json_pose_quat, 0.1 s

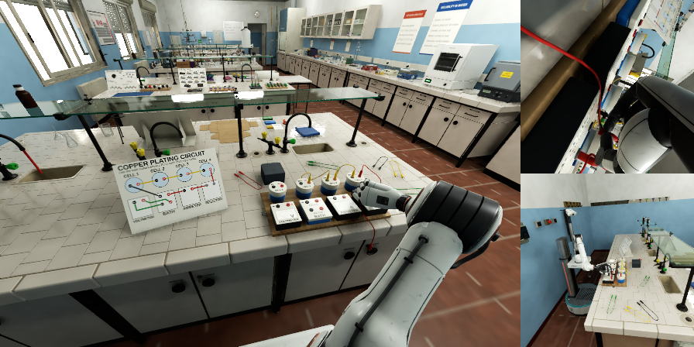R 629 -476 996, 89 -32 -32, 32 94 -5, 0, tips 24 52 155, 26 77 157, 9 64 89, -15 61 80, -32 60 72. Base. Camera 27 138 1599, 80 -15 -59, -18 -98 0
{"arm": {"position": [0.629, -0.476, 0.996], "rotation": [0.571, 0.119, 0.804, -0.116], "gripper": 0.000, "thumb": [0.024, 0.052, 0.155], "index": [0.026, 0.077, 0.157], "middle": [0.009, 0.064, 0.089], "ring": [-0.015, 0.061, 0.080], "little": [-0.032, 0.060, 0.072]}, "base": [0.000, 0.000, 0.000]}

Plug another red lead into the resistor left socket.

{"arm": {"position": [0.629, -0.476, 0.997], "thumb": [0.025, 0.057, 0.153], "index": [0.027, 0.072, 0.155], "middle": [0.009, 0.064, 0.090], "ring": [-0.014, 0.061, 0.080], "little": [-0.031, 0.060, 0.072]}}
